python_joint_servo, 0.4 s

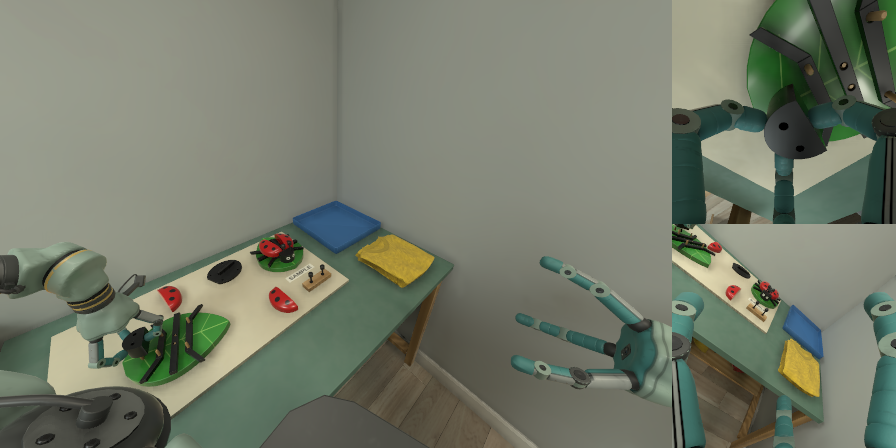R joints 33 53 -18 126 -81 58 -149, 426 -118 292, 23 97 -12, 96 -20 18, 142, tips 0 -82 147, 71 41 147, -71 41 147. L joints 49 123 -83 118 -101 65 -57, 141 592 75, 0 0 -100, 83 -56 0, 37, tips 0 31 133, 21 -12 132, -22 -12 132. Torso joints 267. Base. Camera 102 43 584, 75 40 -53, 47 -88 0
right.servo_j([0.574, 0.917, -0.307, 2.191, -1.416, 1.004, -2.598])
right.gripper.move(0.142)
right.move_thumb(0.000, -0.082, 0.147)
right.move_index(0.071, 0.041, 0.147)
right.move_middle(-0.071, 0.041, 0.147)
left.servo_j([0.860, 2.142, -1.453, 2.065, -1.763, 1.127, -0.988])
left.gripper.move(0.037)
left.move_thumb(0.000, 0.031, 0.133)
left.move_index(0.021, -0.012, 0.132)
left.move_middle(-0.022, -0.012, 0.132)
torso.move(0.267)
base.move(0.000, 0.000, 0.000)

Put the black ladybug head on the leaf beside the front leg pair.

left.servo_j([0.877, 2.141, -1.492, 2.051, -1.750, 1.090, -1.015])
left.gripper.move(0.023)
left.move_thumb(0.000, 0.026, 0.131)
left.move_index(0.016, -0.008, 0.129)
left.move_middle(-0.016, -0.008, 0.129)
